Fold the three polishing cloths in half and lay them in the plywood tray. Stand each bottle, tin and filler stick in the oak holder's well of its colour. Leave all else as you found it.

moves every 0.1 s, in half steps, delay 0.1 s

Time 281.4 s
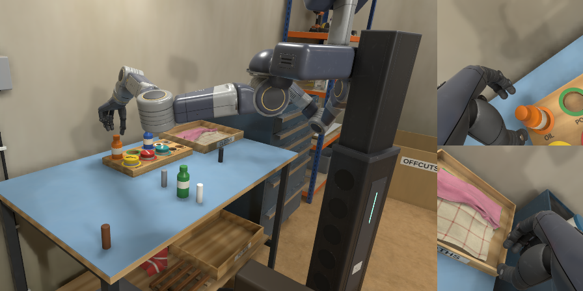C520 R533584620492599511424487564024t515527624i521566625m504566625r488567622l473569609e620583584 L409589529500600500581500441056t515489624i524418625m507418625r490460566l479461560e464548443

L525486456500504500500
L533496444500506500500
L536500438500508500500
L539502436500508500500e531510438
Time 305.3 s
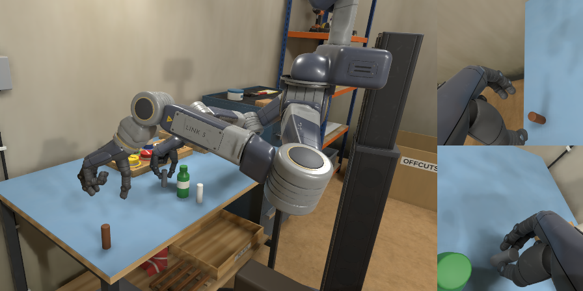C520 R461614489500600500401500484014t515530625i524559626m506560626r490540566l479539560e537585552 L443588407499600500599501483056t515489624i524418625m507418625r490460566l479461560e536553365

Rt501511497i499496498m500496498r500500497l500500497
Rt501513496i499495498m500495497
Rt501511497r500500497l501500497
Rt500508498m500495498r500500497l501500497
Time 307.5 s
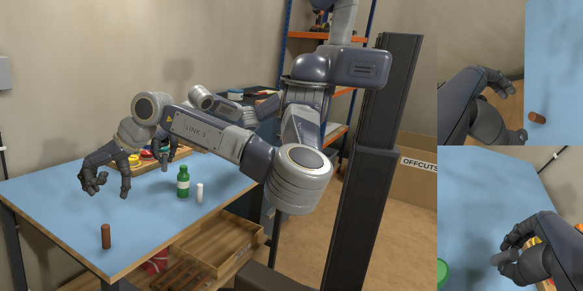C520 R460600494500600500401500486013t515532625i524559625m506560625r490543556l478542551e533579554 L443588407499600500599501483056t515489624i524418625m507418625r490460566l479461560e536553365

R497482559500510500500
R496484569500510500500
R497486575500510500500e514496536
R495486576500510500500
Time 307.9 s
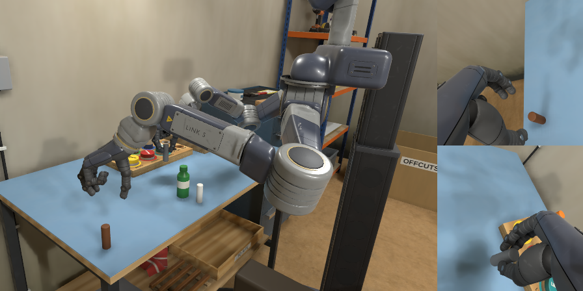C520 R459596508500600500400500494013t515532625i524559625m506560625r490543556l478542551e536579561 L443588407499600500599501483056t515489624i524418625m507418625r490460566l479461560e536553365

R494486577500512500500
R495486576500512500500
R495486576500510500500
R494488577500510500500
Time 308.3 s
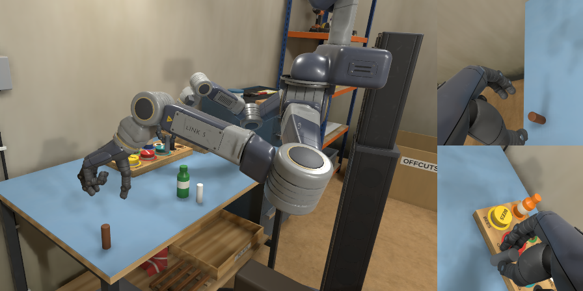C520 R458593525500600500400500502013t515532625i524559625m506560625r490543556l478542551e539579568 L443588407499600500599501483056t515489624i524418625m507418625r490460566l479461560e536553365

R492492578501512502500
R490494579501512502500t501509497i499496499e511492528
R487496579502512499500e509488527
R486498577500514500500e507490521
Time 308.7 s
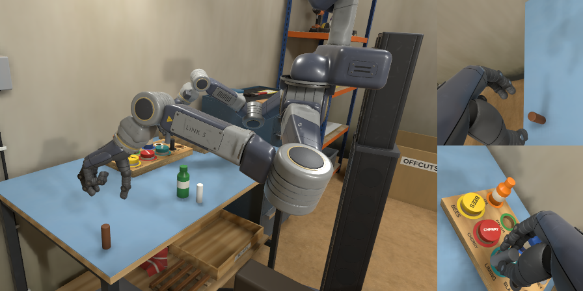C520 R455592543500600500401500511013t516532624i524559626m506560625r490543556l478542551e542577574 L443588407499600500599501483056t515489624i524418625m507418625r490460566l479461560e536554365

R485500575500514500500
R485498575500512500500
R485498578501512502500
R485500578501512502500
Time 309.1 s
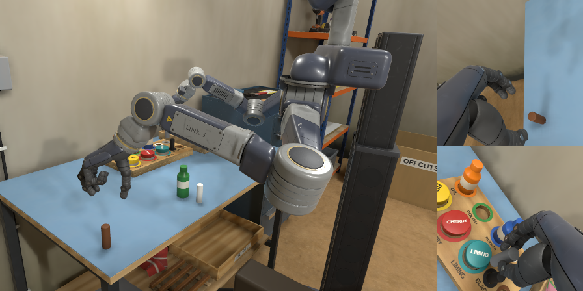C520 R451592560500600500402500521013t516532624i524559626m506560625r490543556l478542551e544576577 L443588407499600500599501483056t515489624i524418625m507418625r490460566l479461560e536554365

R485500575500512500500
R486500572500512500500
R488500567501512502500
R488500560501512502500
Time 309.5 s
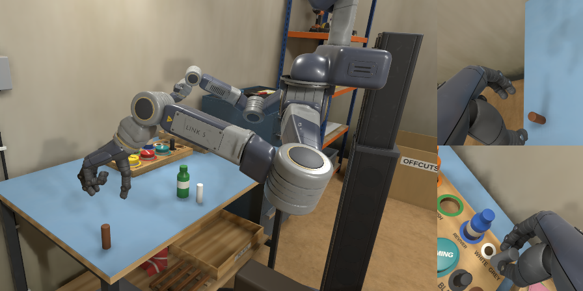C520 R448593576500600500405500530013t516532624i524559626m506560625r490543556l478542551e544573579 L443588407499600500599501483056t515489624i524418625m507418625r490460566l479461560e536554365

R493504548500508500500
R495510535500506500500
R499518522
R500524509e506504503
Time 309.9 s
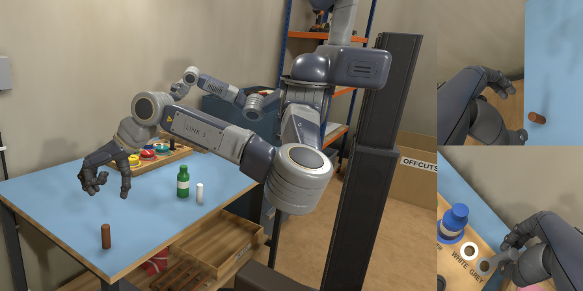C520 R446595584500600500406500535013t516532624i524559626m506560625r490543556l478542551e544572580 L443588407499600500599501483056t515489624i524418625m507418625r490460566l479461560e536554365

R502528503
R503530501
R503530501
R503526501
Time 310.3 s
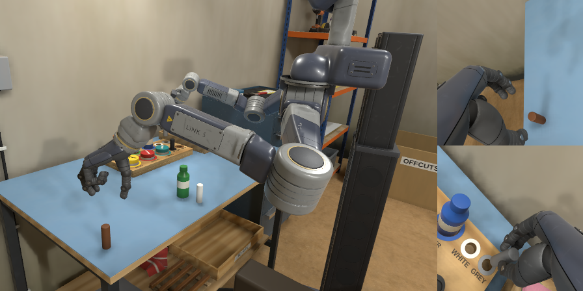C520 R446602584500600500406500535013t516532624i524559626m506560625r490543556l478542551e545574580 L443588407499600500599501483056t515489624i524418625m507418625r490460566l479461560e536554365

R503518501
R503512501
hold
hold
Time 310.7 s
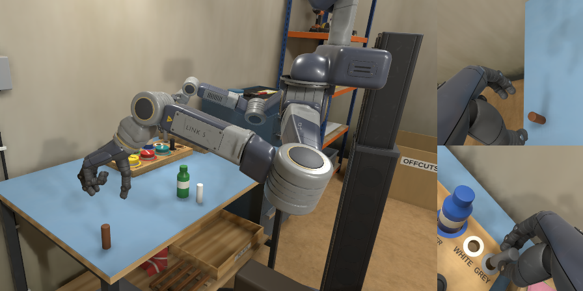C520 R446605584500600500406500535013t516532624i524559626m506560625r490543556l478542551e546576579 L443588407499600500599501483056t515489624i524418625m507418625r490460566l479461560e536554365

hold
R503500501
R504502500
R504506500
R505508501
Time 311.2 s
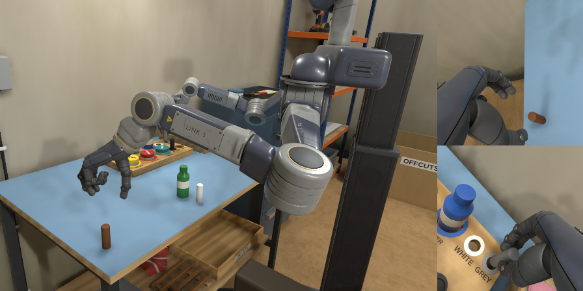C520 R446606584500600500406500535013t516532624i524559626m506560625r490543556l478542551e546576579 L443588407499600500599501483056t515489624i524418625m507418625r490460566l479461560e536554365

R505510501
R504512500
R503512501
R503512501
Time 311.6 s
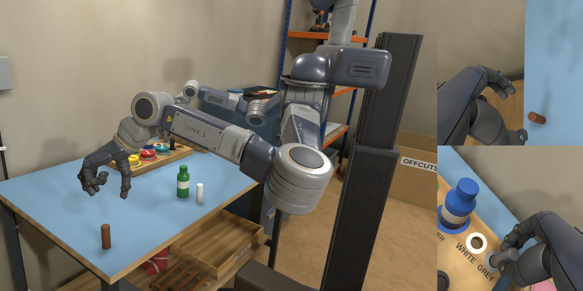C520 R446609584500600500406500535013t516532624i524559626m506560625r490543556l478542551e547578579 L443588407499600500599501483056t515489624i524418625m507418625r490460566l479461560e536554365

R503512501
R503512501
R503508501
R503504501
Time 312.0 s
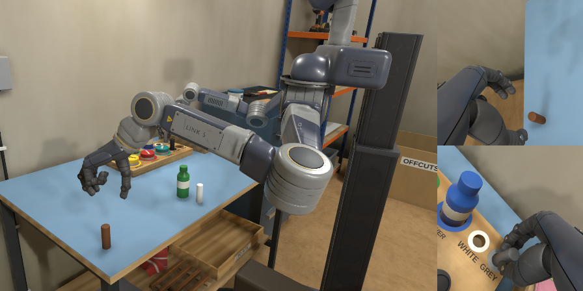C520 R446611584500600500406500535013t516532624i524559626m506560625r490543556l478542551e547579578 L443588407499600500599501483056t515489624i524418625m507418625r490460566l479461560e536554365

hold
hold
Rt501506498i500497499m500496498
Rt500502500i500499500m500499500
Rt500499500i500501500m500501500
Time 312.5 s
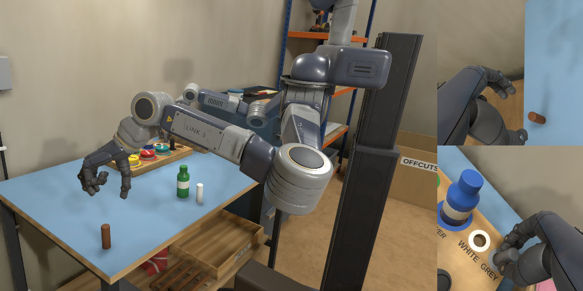C520 R446611584500600500406500535014t516531624i524559626m507560625r490543556l478542551e548579578 L443588407499600500599501483056t515489624i524418625m507418625r490460566l479461560e536554365

Rt500498500i500502500m500502500
Rt500497500i500504500m500504500
Rt500496500i500505500m500505500
Rt500489500i500513500m500512500r500499502l500498503
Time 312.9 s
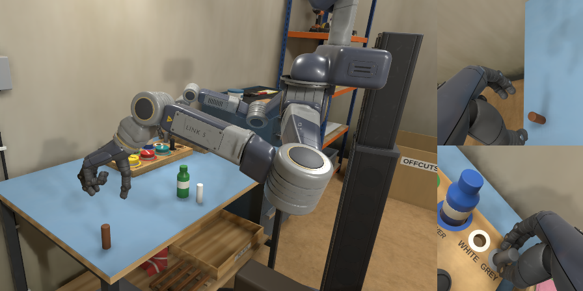C520 R446611584500600500406500535021t516528624i524563626m507564625r490543556l478542551e548579578 L443588407499600500599501483056t515489624i524418625m507418625r490460566l479461560e536554365

Ri500512500m500511500r500498506l500499503
Rt499494500r500499505l501498505
Rl500500503
Rr500500502l500500503
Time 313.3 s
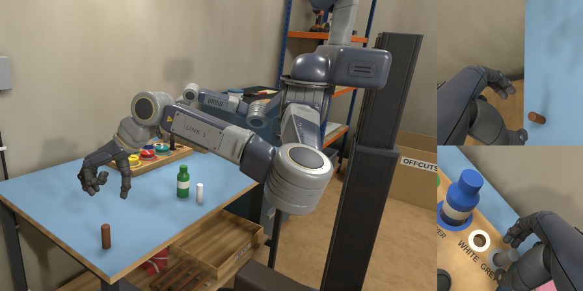C520 R446611584500600500406500535042t515519624i524575626m507575625r490541562l478540556e548579578 L443588407499600500599501483056t515489624i524418625m507418625r490460566l479461560e536554365

Rr500500502l500500502
Rr500500502
Rr500500502
Rl501500501
hold
Rr500499501l500499501
R503496501l500499501
R503490501
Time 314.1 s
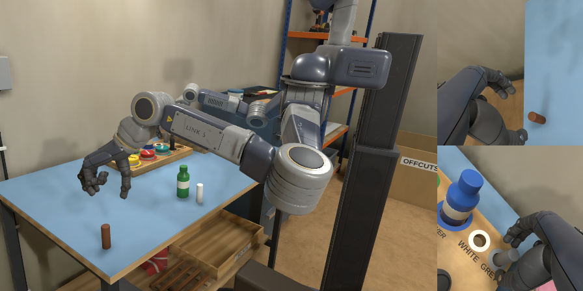C520 R446611584500600500406500535042t515519624i524575626m507575625r490540566l478539560e548579578 L443588407499600500599501483056t515489624i524418625m507418625r490460566l479461560e536554365

R503480501
R503472501
R502466499
R502462499
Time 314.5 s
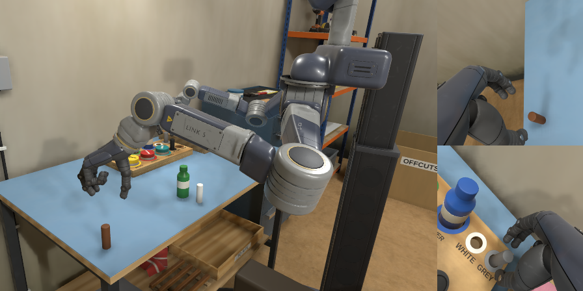C520 R446606584500600500406500535042t515519624i524575626m507575625r490540566l479539560e547577579 L443588407499600500599501483056t515489624i524418625m507418625r490460566l479461560e536554365

R503464501
R503470501
R503480501
R503488501
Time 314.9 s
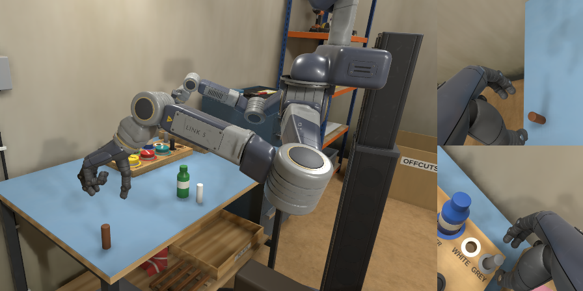C520 R446600584500600500406500535042t515519624i524575626m507575625r490540566l479539560e545574580 L443588407499600500599501483056t515489624i524418625m507418625r490460566l479461560e536554365

R503494501
hold
hold
R503494498t500496500i500504500m500503500
R505490493t500491500i500509500m500509500
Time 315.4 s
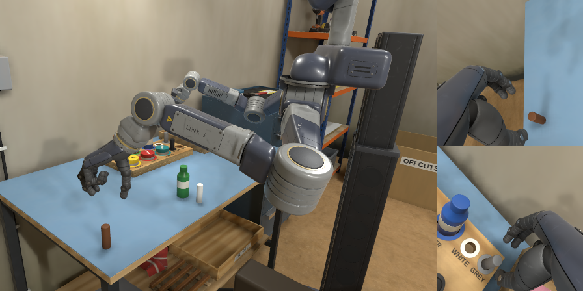C520 R446599584500600500406500535042t515519624i524575626m507575625r490540566l479539560e545574580 L443588407499600500599501483056t515489624i524418625m507418625r490460566l479461560e536554365

R507482484
R510476478498498501500e500492504
R514468469498496501500
R516466459500494500500
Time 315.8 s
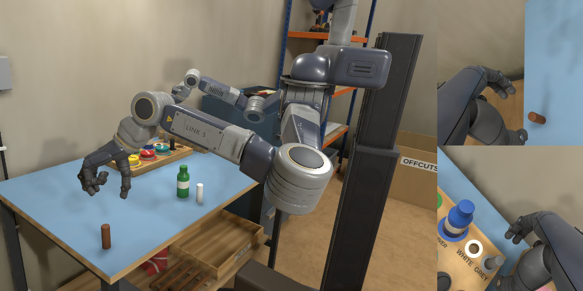C520 R448595580500600500406500534059t515510625i524584626m507584625r490540566l479539560e545573581 L443588407499600500599501483056t515489624i524418625m507418625r490460566l479461560e536553365

R519478445500492500500
R521490433500490500500
R525496423500490500500
R527498418500488500500
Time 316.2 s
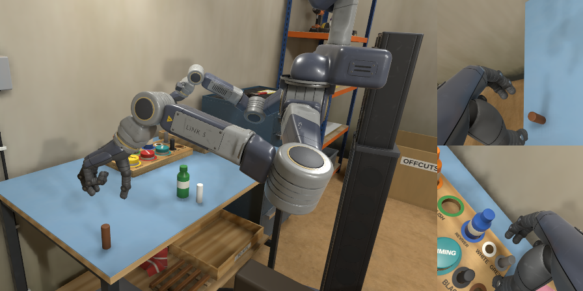C520 R452590567499600500404499527059t515510625i524584626m507584625r490540566l479539560e545575578 L443588407499600500599501483056t515489624i524418625m507418625r490460566l479461560e536553365

R529500417500488500500
R529500417499488498500e494510485
R527500418499488498500e491506484
R528500415500488500500e489506481
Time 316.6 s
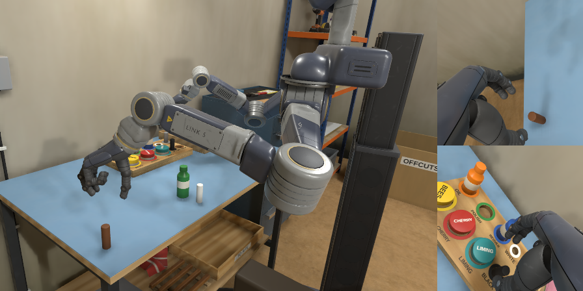C520 R457590548500600500402500519059t515510625i524584626m507584625r490540566l479539560e544578575 L443588407499600500599501483056t515489624i524418625m507418625r490460566l479461560e536553365

R528498415500488500500
R528498415500488500500
R527498418498488501500
R527500418498488501500
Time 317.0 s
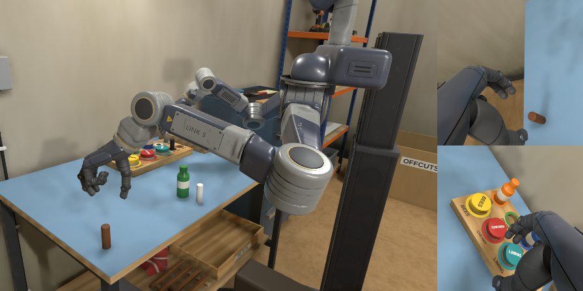C520 R463590529499600501400499510059t515510625i524584626m507584625r490540566l479539560e541580569 L443588407499600500599501483056t515489624i524418625m507418625r490460566l479461560e536553365

R529500417499488498500
R529500417499488498500
R527498418500488500500e478492469
R527498418500488500500e477490467
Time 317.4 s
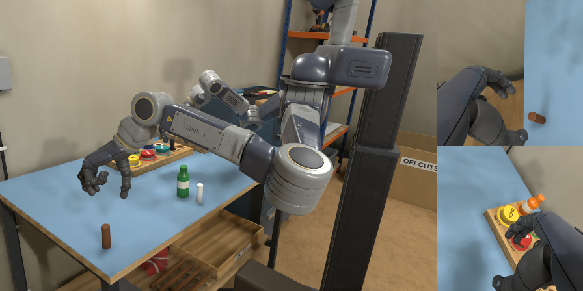C520 R468591510500600500400500500059t515510625i524584626m507584625r490540566l479539560e536579562 L443588407499600500599501483056t515489624i524418625m507418625r490460566l479461560e536553365

R528498415500488500500e478492462
R528498415500488500500e479492459
R526498421498490501500
R525500426498490501500
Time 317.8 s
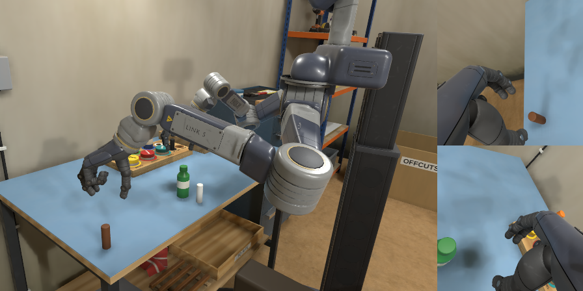C520 R474591491500600500400500491059t515510625i524584626m507584625r490540566l479539560e532578553 L443588407499600500599501483056t515489624i524418625m507418625r490460566l479461560e536553365

R522500434500490500500
R519502445500492500500
R515514462500494500500
R509528479
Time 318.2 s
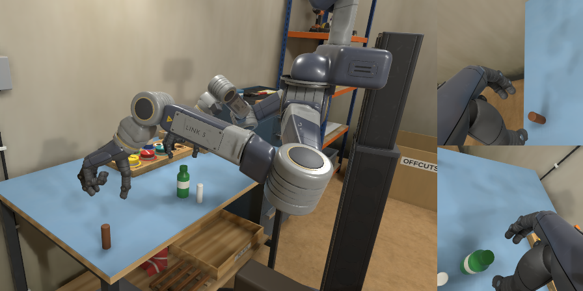C520 R478591477500600500401500485059t515510625i524584626m507584625r490540566l479539560e530577546 L443588407499600500599501483056t515489624i524418625m507418625r490460566l479461560e536553365

R505536493
R503538501
R502538503
R503538501e512514509
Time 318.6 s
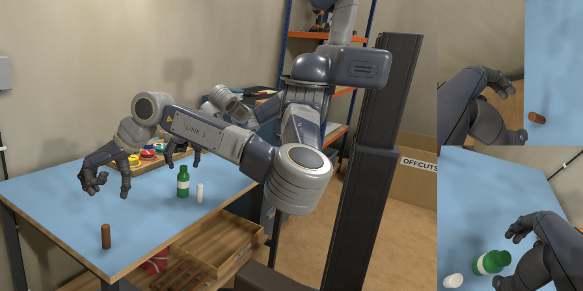C520 R478600475500600500401500484059t515510625i524584626m507584625r490540566l479539560e533582546 L443588407499600500599501483056t515489624i524418625m507418625r490460566l479461560e536553365

R504536500
R501532502
R501524502
R503514501
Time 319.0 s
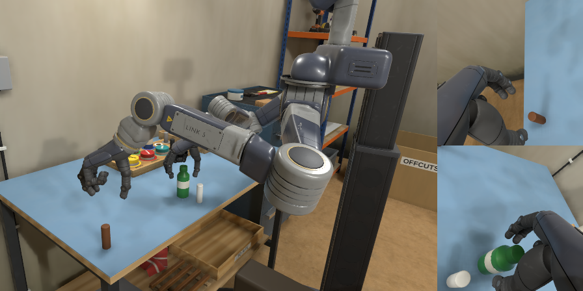C520 R478607475500600500401500484059t515510625i524584626m507584625r490540566l479539560e535584547 L443588407499600500599501483056t515489624i524418625m507418625r490460566l479461560e536553365

hold
hold
hold
Rt500506500i500496500m500495500
hold
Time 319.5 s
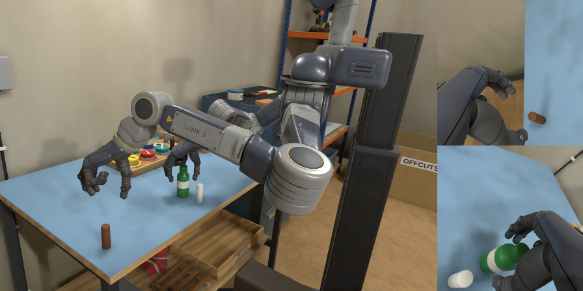C520 R478609475500600500401500484057t515511625i524583626m507583625r490540566l479539560e535585547 L443588407499600500599501483056t515489624i524418625m507418625r490460566l479461560e536553365

Rt500506500i500495500m500495500
Rt500504500i500495500m500495500
Rt500504500i500494500m500495500
R501500502t500504500i500494500m500495500
